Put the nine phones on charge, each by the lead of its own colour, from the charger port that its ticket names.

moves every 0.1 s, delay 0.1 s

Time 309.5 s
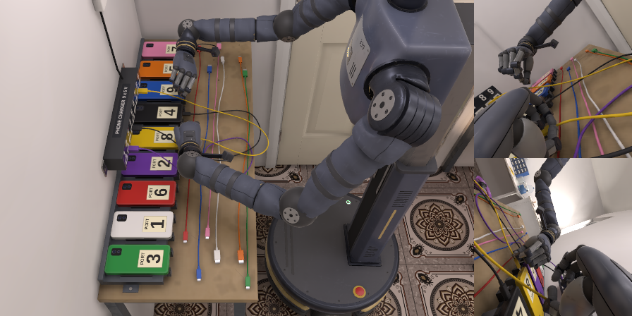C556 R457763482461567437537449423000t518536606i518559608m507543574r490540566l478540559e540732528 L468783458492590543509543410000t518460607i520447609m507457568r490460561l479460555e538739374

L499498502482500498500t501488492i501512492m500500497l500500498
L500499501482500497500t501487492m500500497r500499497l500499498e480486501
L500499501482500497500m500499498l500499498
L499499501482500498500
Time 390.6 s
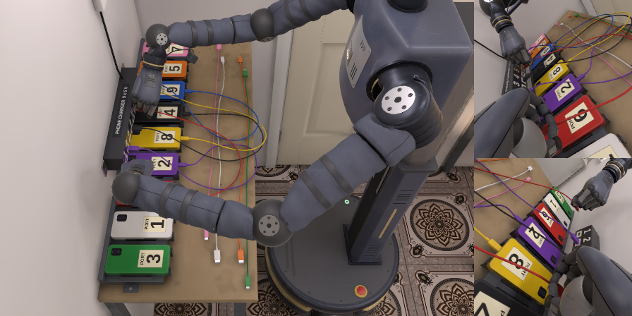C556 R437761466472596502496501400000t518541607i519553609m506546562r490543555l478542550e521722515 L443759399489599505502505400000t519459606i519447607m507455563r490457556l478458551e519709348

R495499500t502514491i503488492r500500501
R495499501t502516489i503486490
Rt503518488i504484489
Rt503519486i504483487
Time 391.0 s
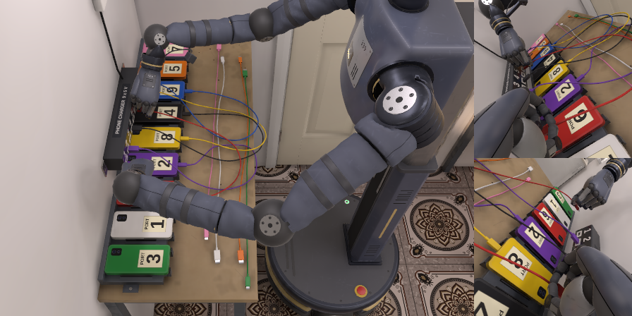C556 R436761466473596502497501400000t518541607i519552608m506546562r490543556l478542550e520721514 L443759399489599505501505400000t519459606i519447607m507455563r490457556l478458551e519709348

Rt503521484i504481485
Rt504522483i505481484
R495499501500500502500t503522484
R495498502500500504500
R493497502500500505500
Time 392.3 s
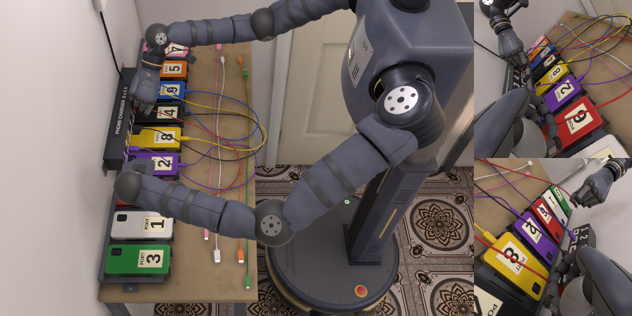C556 R434760466466594502497501400000t518541606i519552608m506546562r490543556l478542550e520721515 L444758399489599505501505400000t519459606i519447607m507455563r490457556l478458551e519709348

R492500502m500499500 Lt502481487i504518488
R496500502t502516489i503486490m500499503r500499502l500499501 Lt501485490i503515491r500499499
R499500502500500500500t500505496i500497497m500499506r500496504l501498505 Lt500489493i502511494
R501500502t499496500i499505500m500498508r500498508l501498508 L499501500t500491495i502509495
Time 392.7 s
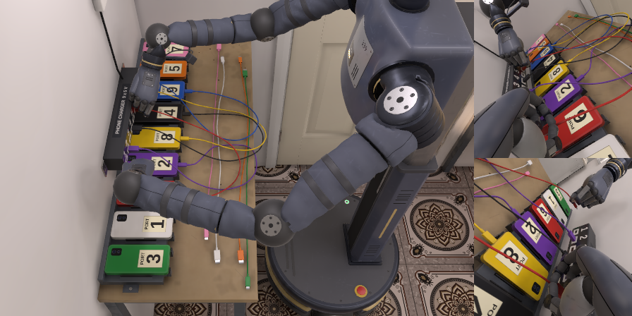C556 R434760466466594502497501400000t518541607i519552608m506545563r490543557l478542551e521722515 L443759399489599505502505400000t518459607i519447608m507455563r490457556l478458551e519709348

R502499501t499495500i499506500m500499508r500499507l501498506 L506503501502500499500t500493496i501507496
R504497501t499494501i499505501l500499504 L515505503504500499500t500494496i501506496
R508492499t500497500r500500502 L527509505507499499500i501506497
R511487496498499502500i500501500m500500501 L537511507510499498500t500495497i501505497e529517478
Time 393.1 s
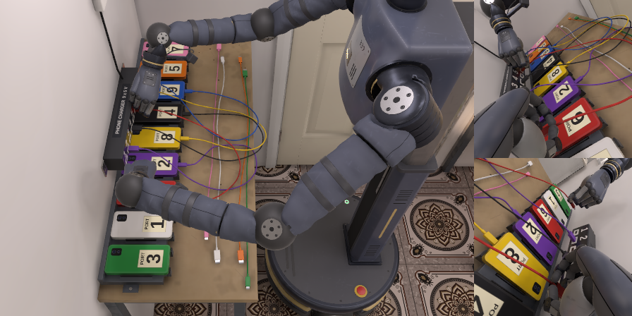C556 R435760467466594502497501400000t517536606i518558608m507543573r490540565l479539559e522722517 L446760399490599508502508400000t518460607i519447608m507455563r490457556l478458551e521710346

R513485489495498504500i500499500r500500501 L543514508512499498500m500500501r500501501e534518477
R515486483492497506500t500501500 L544515509512498498500t500496497m500500502r500501502l500501501
R516489477488496508500 L540518509512498497500i501504498l501501502
R516493473486496509500 L534522509512499497500t500496498m500500502r500500502
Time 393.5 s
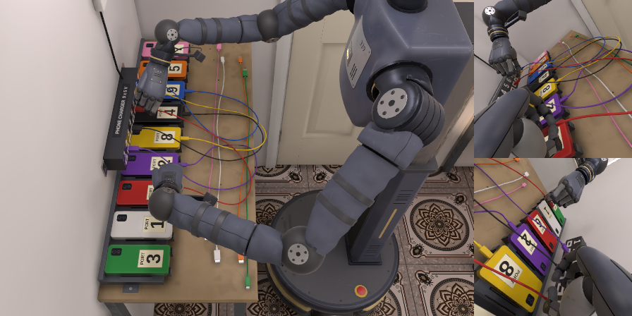C556 R440754462461592494500493400001t517535606i518559608m507543574r490540566l479539559e526726519 L464766404493597524504524403000t518460607i519447608m507455564r490458557l478458551e536719337

R515498470485496509500 L521528508510499498500m500501502
R512502470485495510500 L507531506508499498500r500501502l500500501
R508510470486495510500 L496527505506499499500m500500502
R505516471486495510500 L491521503503500499500
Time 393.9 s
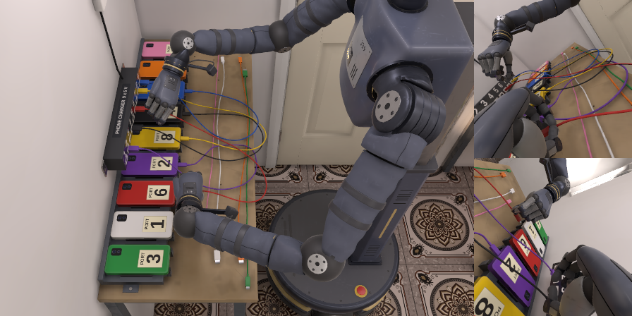C556 R446752448449581472509473404000t517536606i518558608m507543574r490540566l479539559e535734516 L473777407495592538507538408000t518461607i519447608m507456566r490458559l479459553e545727338

R504520472486495510500e511509488 L491513501l500501501
R504519474487496509500e506505493 L494506500500500500500i500503498
R503515481491497507500e504504491
R502510487494498505500e504504488
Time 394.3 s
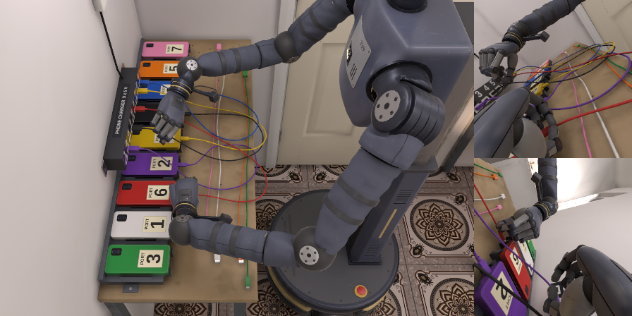C556 R448759435441566453520456413000t517536606i518558608m507543574r490540566l479539559e540739511 L470783408496591541508541409000t518461607i519447608m507456567r490459560l478460554e542729344

R501504493
R501501498499500500500
Lr500500501
hold
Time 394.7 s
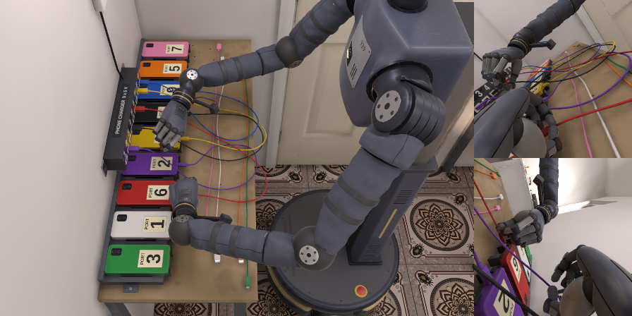C556 R448761431439560448524452416000t517536606i518558608m507543574r490540566l479539559e541740507 L470783408496591541508541409000t518461607i519447608m507456567r490459560l478460554e542729344

hold
hold
L499500500
hold
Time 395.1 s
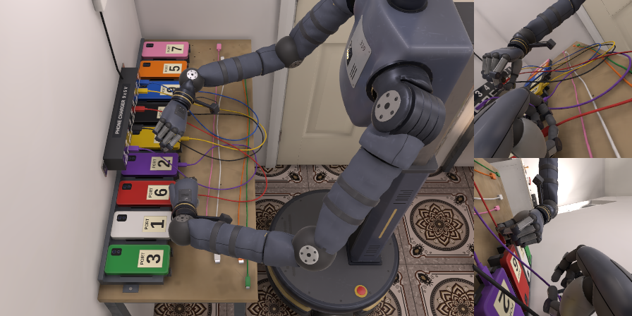C556 R448761431439561448523452416000t517536606i518558608m507543574r490540566l479539559e541740507 L470783408496591541508541409000t518461607i519447608m507456567r490459561l478460554e542729344

hold
L500499500
hold
hold
hold
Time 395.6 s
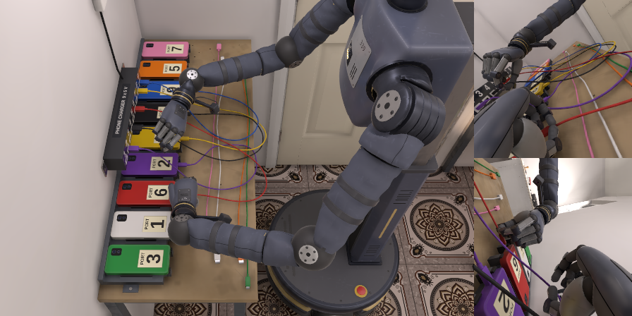C556 R448761431439561448523452416000t517536606i518558608m507543574r490540566l479539559e541740507 L470783408496591541508541409000t518461607i519447608m507456567r490459561l478460554e542729344

Lt501490494i502509494m499501501l501500501
Lt502482488i504517488l501500500
R503498500 L500500501496500500500t504474479i506523480m500500499r500499498l500499499
R506495500 L499499502492500500500t504474479i506524480m500500497l500499498
R507494500 L497498503488501500500r499500497l500499498
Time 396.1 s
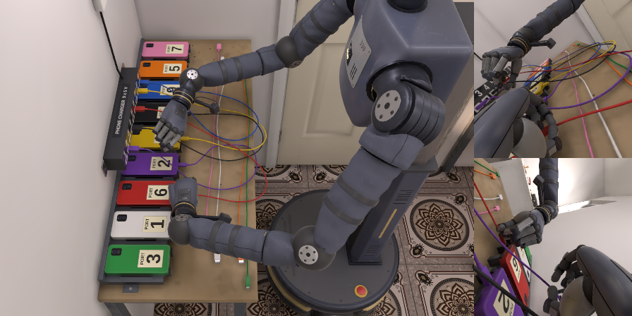C556 R449761431439561448523452416000t517536606i518558608m507543574r490540566l479539559e541740508 L470783408496592539508539408000t518459607i519447608m506456568r490458560l479460554e542728344

R507495501e502499509 L497499503485501499500m500500497r499499497l500499498
Re500499508 L497498503486501499500m500499498l500499498
L498498502490501500500m500499498
L500499501495500500500
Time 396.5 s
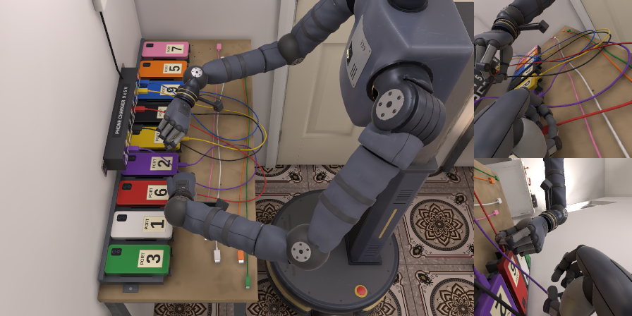C556 R451759432439561449523452416000t517536606i518558608m507543574r490540566l479539559e543740511 L468783409497598520507520402000t519459607i519447608m506456564r490457557l478458552e537724343

Lr500500499
hold
L500500500
R500500500
